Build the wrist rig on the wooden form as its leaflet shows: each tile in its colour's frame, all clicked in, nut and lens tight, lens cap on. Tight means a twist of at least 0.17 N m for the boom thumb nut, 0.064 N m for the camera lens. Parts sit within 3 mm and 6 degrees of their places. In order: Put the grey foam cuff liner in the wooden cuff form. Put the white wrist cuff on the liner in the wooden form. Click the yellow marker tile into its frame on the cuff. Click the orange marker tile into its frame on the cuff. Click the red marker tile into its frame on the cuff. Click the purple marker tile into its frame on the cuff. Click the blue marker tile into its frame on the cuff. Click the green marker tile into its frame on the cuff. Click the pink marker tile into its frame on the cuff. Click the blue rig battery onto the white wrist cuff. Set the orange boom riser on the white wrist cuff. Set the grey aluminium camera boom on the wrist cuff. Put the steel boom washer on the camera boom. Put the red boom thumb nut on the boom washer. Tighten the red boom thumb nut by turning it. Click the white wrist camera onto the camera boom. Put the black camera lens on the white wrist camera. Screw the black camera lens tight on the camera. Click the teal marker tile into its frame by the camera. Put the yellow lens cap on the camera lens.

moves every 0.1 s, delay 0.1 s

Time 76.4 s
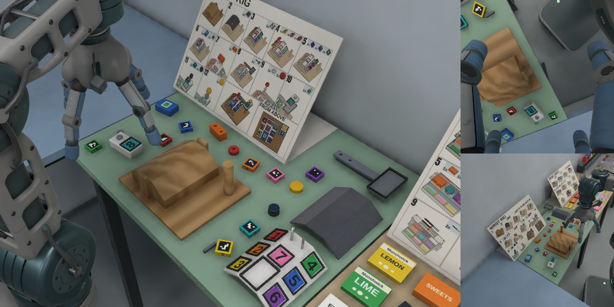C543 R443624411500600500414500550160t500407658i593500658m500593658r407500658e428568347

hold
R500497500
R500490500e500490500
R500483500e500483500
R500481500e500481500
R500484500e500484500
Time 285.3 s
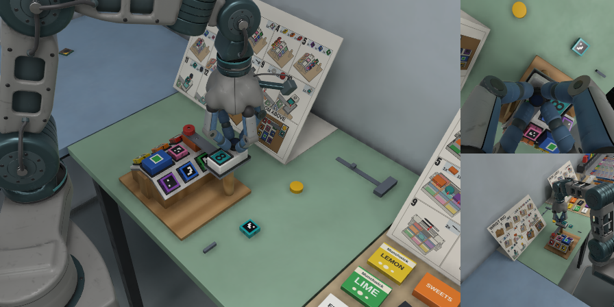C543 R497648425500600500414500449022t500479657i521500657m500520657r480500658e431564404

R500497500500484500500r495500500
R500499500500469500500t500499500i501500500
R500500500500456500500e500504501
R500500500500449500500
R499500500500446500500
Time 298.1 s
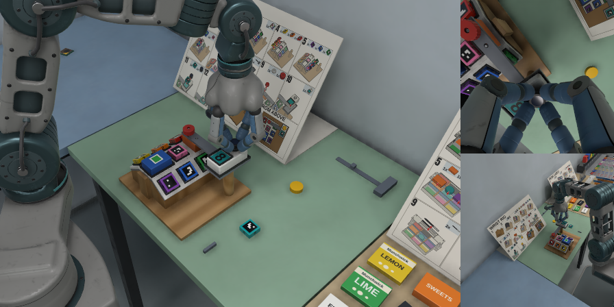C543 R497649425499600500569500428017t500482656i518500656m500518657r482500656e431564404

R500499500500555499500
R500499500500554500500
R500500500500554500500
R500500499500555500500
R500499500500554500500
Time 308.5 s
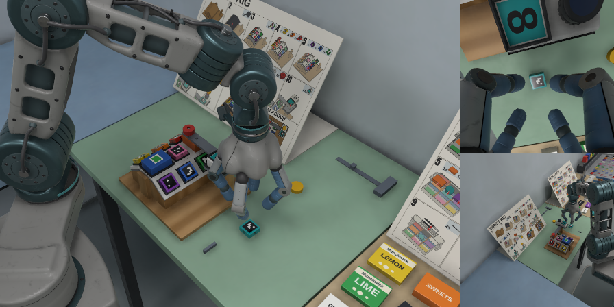C543 R503664399500600500597500476052t500465658i535500657m500536657r464500658e439566398

R500514500500493499500
R500505500500498500500
hold
R500499500
R500500500
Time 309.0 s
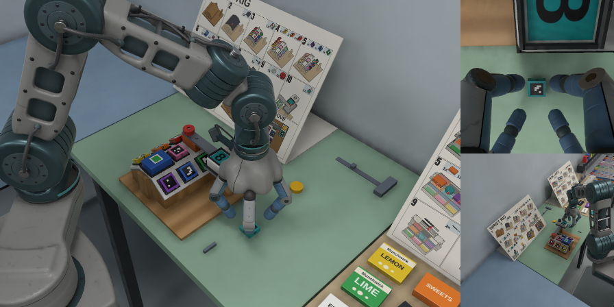C543 R504671399500600500600500492052t500465658i535500657m500536657r464500658e443567398

R500506499
R501513498
R501515498
R500513499
R500511500
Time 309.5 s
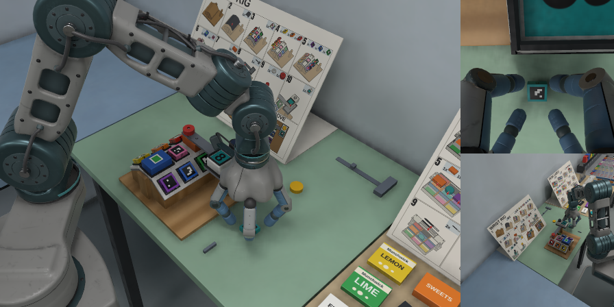C543 R504676398500600500600500492052t500465658i535500657m500536657r464500658e445568398

R500511500
R500507500
hold
hold
hold
Rt500507500i495500501m500495501r506500500
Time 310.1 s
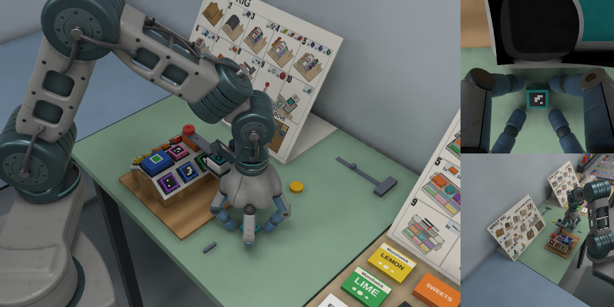C543 R504680398500600500600500492052t500465658i535500657m500536657r464500658e448569398

R501500501t500513500i489500501m500489501r512500500
Ri489500501m500489501r512500500
Rt500506500i494500500m500494500r506500500e495504500
Rt500503498i496500498m500495498r504500498
Rt500507496i492500495m500490495r509500495
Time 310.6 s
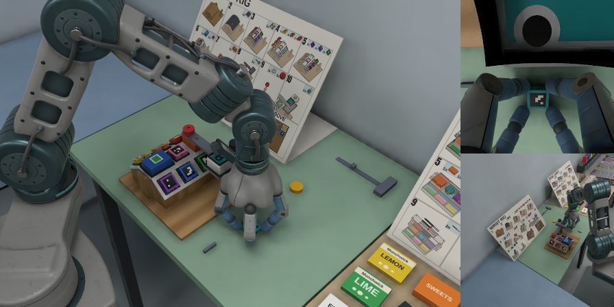C543 R504680399500600500600500492038t500473659i528500659m500530659r471500659e447570398

Ri491500495m500489495r510500495
Ri491500496r509500496
R500498500t500508497i490500496m500488495r511500496
R500490500t500512495i483500493m500480492r518500492
R500479500500502500500t500516493i477500489m500475488r524500489
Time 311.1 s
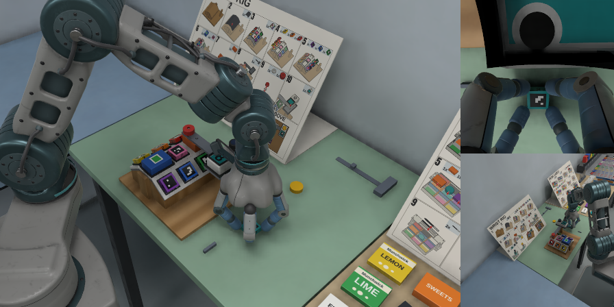C543 R504679399500600500600500492037t500474658i528500657m500530658r472500658e447570398

R498466503500514500500
R496456506500526500500m500475488
R495451507500534500500r523500489
R494449508500539500500
R493450511500541501500
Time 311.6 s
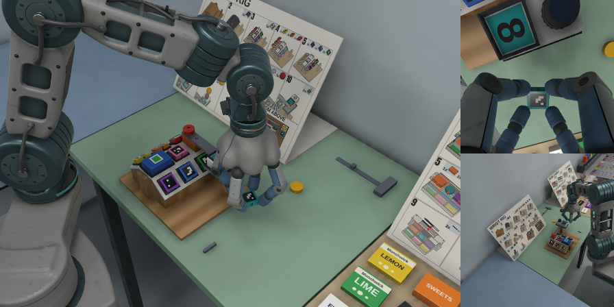C543 R502661401501600500592499460036t500475657i527500657m500529658r473500657e437565398

R491452514500542501500
R487459519500543500500
R483470525501543500500
R479489531501542500500
R478506532500539501500
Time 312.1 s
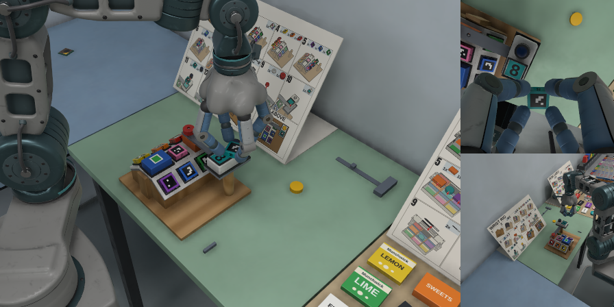C543 R495637411501600500529499404036t500475657i527500657m500529658r473500657e425562399

R485518522500527501500
R494522509501515500500
R499515501501506500500
hold
hold
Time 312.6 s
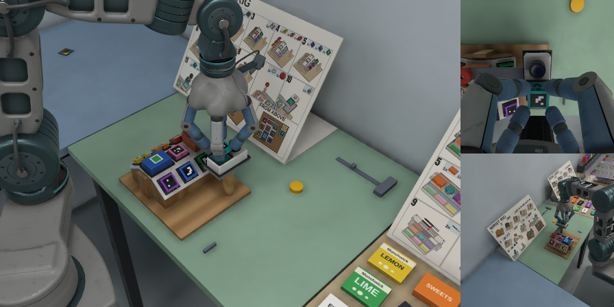C543 R490645419500600500494500400036t500475657i527500657m500529658r473500657e422562401

hold
hold
hold
R500506501499499501500i478501490m499474488r523501489
R501511501498498502500
R501511501498499502500
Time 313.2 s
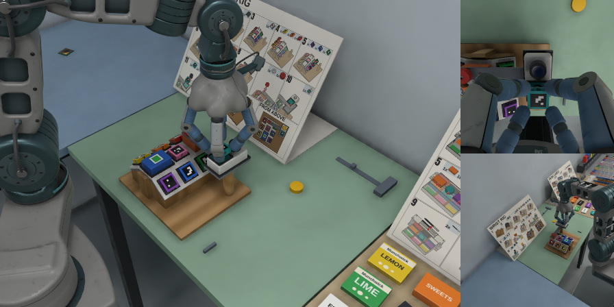C543 R490646419499600499495499400036t500475657i527500657m500529658r473500657e423562401

R500508500
R499507500
R500506500
R501505500i479501490m499474487r523501488
Ri479501490m499474487r523501488
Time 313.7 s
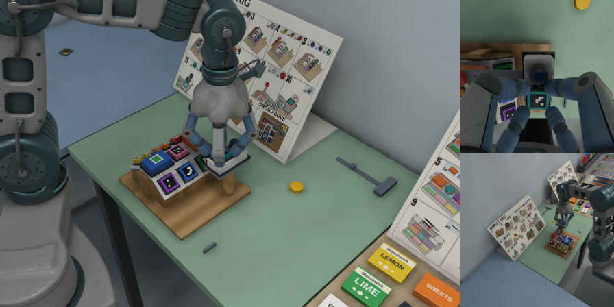C543 R490649419498600498495498400036t500475657i527500657m500529658r473500657e425563402

R500505500i479501490m499474487r523501488
Ri479501491m499474488r523501489
Rt500511495i484501493m499480491r518501492
R500502500t500504499i494500498m500493498r506500498
R500500500t500499500i501500500m500501500r499500500
Rt500497500i503500500m500503500r497500500
R501499500t500495500i505500500m500505500r495500500
R502491499t500493500i506500500r495500500
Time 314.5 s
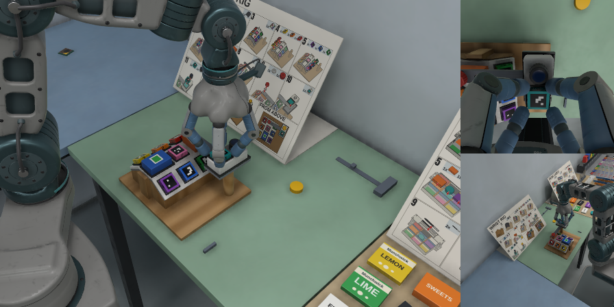C543 R490649419498600498495497400040t500473657i529500657m500532658r470500657e425563402

R507483498i504500500m500502499
R523485496501499499500t500497500m500499499r499500500
R540494495501498499500
R549499501501498499500m500499500e541512508
R550501508501498499500
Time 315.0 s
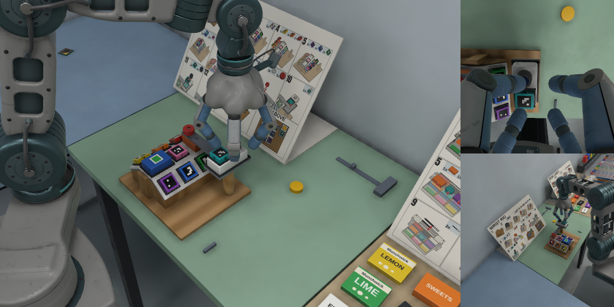C543 R499644418499600498497498400049t500466657i534500657m500534657r466500657e432563402

R546507513501498499500
R545515515501498499500
R537528513501498499500
R525539511501498499500
R517546507501498499500
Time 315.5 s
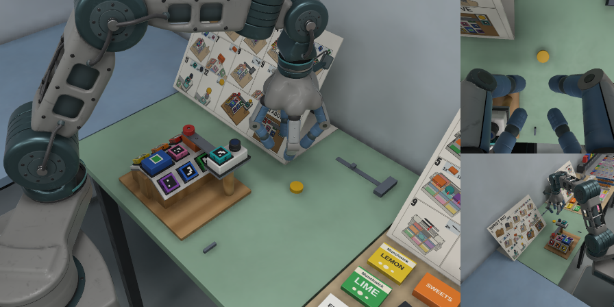C543 R524650424499600499500499400049t500466657i534500657m500534657r466500657e455572407

R512546505
R507539503500499499500
R503528501
R501515501
hold
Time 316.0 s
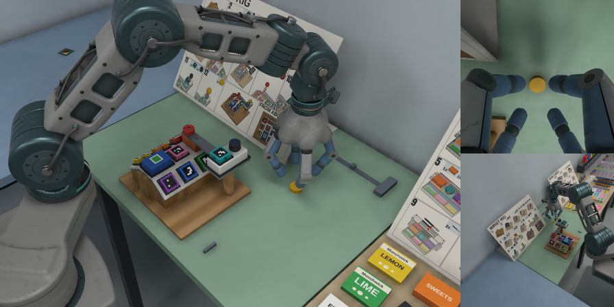C543 R530670426499600499503499400049t500466657i534500657m500534657r466500657e465580409

hold
hold
R500508499t500505500i495500500m500495500r505500500
R500516499501500500500
R500517500
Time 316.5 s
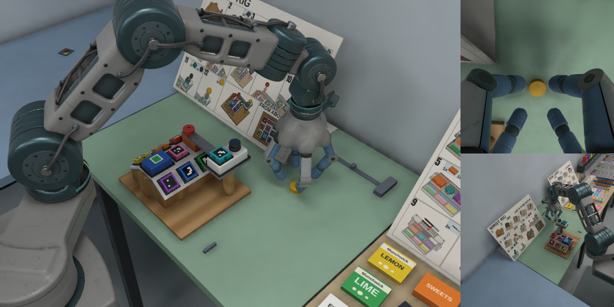C543 R530674426500600500503500400047t500467657i533500657m500533657r467500657e466581410

R500513500t500505498i492500497m500492497r508500497
R500508500t500501500i499500500m500499500r501500500
hold
hold
hold
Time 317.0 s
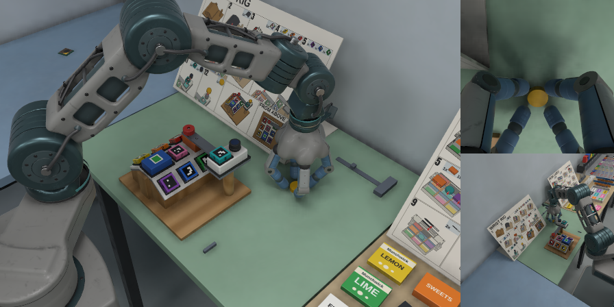C543 R530680426500600500503500400037t500472657i528500657m500527657r473500657e467583410

Rt500505500i495500500m500495500r505500500
Rt500512500i489500500m500489500r512500500
Rt500512500i489500500m500489500
Rt500503500i497500500m500498500r502500500
Rt500502498i495500497m500495497r505500497
Rt500503497i494500496m500493496r507500496
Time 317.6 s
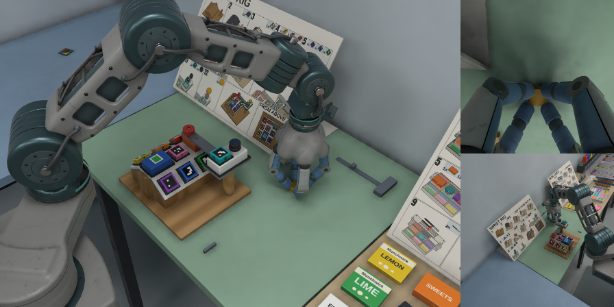C543 R530679426500600500503500400020t500481658i520500658m500520658r480500658e467582410

Rt500505498i493500497m500492497
Ri495500499
Rt500503499i496500499m500495498r504500498
Ri496500498r504500498
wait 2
R500500500
hold
R500499500
R500496500
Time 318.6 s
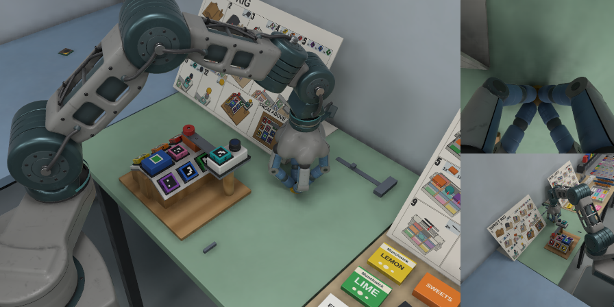C543 R530679426500600500503500400011t500485655i515500655m500515655r486500655e467582410

R500487500
R498476500
R494464499
R490456499
R488453500e479487497
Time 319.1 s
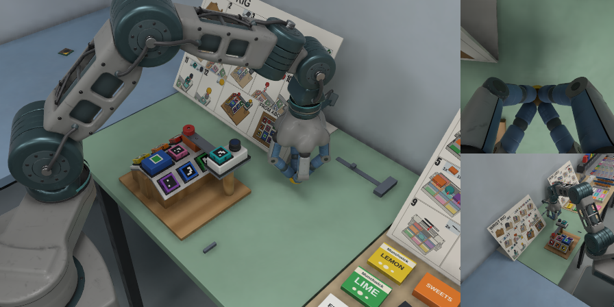C543 R529669426500600501503500400011t500485655i515500655m500515655r486500655e463578409

R487452500
R484453500
R480456499
R471463499499501500500
R462472499
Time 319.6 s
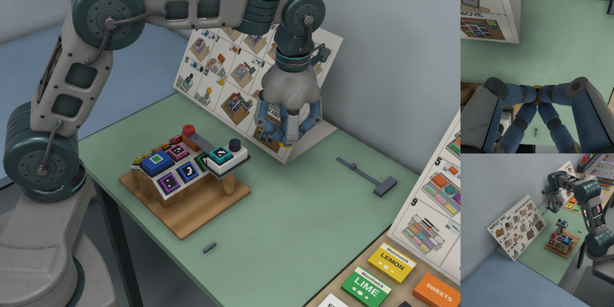C543 R521644426501600501503501400011t500485655i515500655m500515655r486500655e451570406

R455485498
R455497497
R465506498
R479511500
R491509500
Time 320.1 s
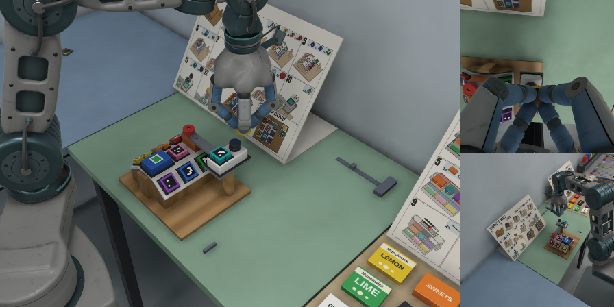C543 R501637425501600500502500400010t500485655i515500655m500515655r486500655e431563403

R498503500500500501500
hold
R500500500
R500502500
R499507500500500501500
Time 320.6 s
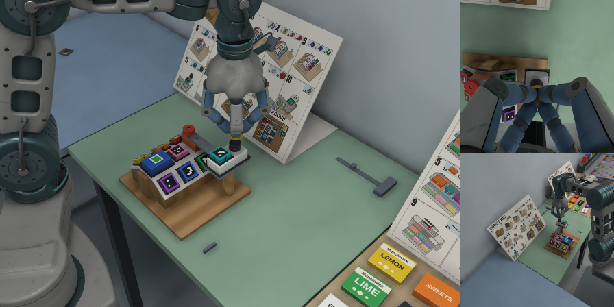C543 R497640425500600500502500400010t500485655i515500655m500515655r486500655e429563403

R499512500
R500511499
R500508499
R500506500
R500506500
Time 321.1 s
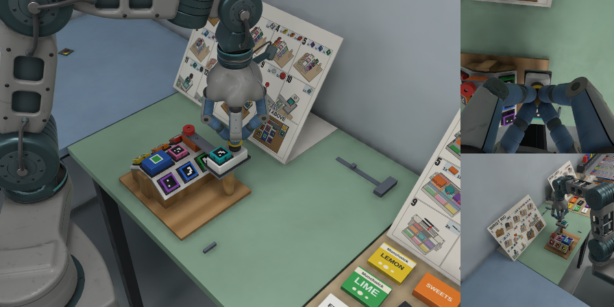C543 R497645425499600500502500400010t500485655i515500655m500515655r486500655e430564404

R500506500
R500506500
hold
hold
hold
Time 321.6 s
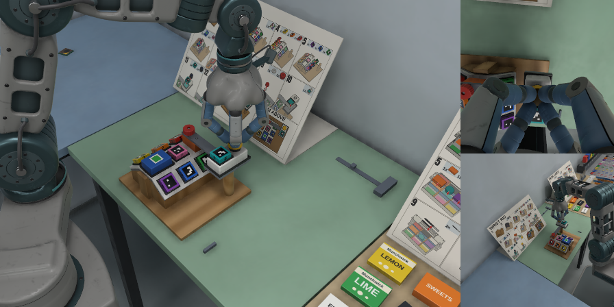C543 R497646425500600500502500400011t500485655i515500655m500515655r486500655e430564404

R500502500t500499500i499500499m500499499r501500499
R500500500t500489502i509500502m500509502r491500502
Rt500479503i520500503m500521503r479500503
R500498500t500477502i524500503m500524503r476500503
R500490499
R500482499i509500500
R494474495
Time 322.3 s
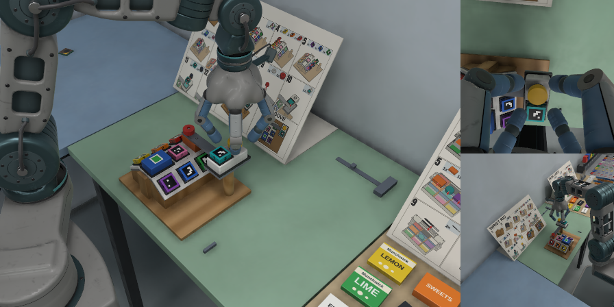C543 R497645425500600500502500400055t500462657i536500658m500536658r464500658e430564403

R488468489
R484465485
R483467484
R486474486
R489482490
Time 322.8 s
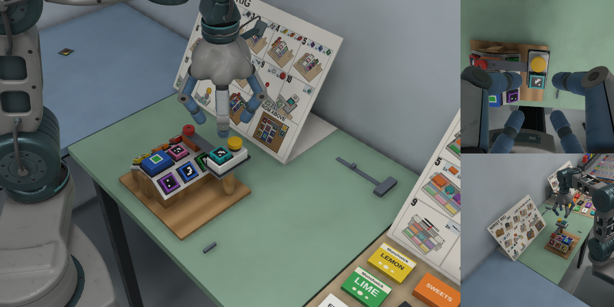C543 R491628419500600500502500400060t500460657i539500658m500539658r461500658e421561400

R495491495
R499497498
hold
R500500500
hold
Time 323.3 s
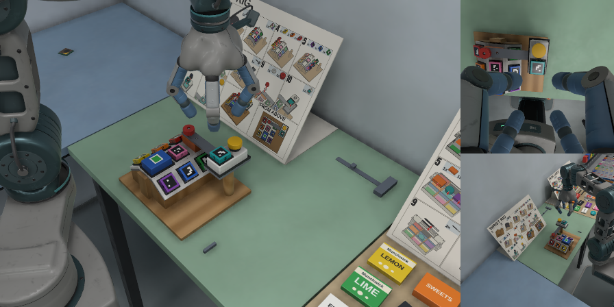C543 R488623417500600500502500400060t500460657i539500658m500539658r461500658e418560399

hold
hold
hold
hold
hold
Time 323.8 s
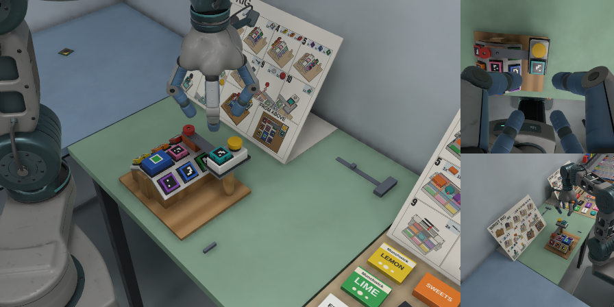C543 R488623417500600500502500400060t500460657i539500658m500539658r461500658e418560399

hold
hold
hold
hold
hold
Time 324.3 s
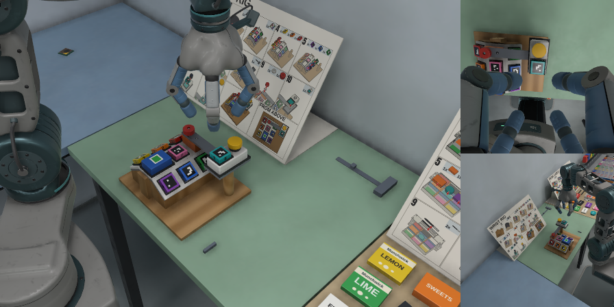C543 R488623417500600500502500400060t500460657i539500658m500539658r461500658e418560399

done
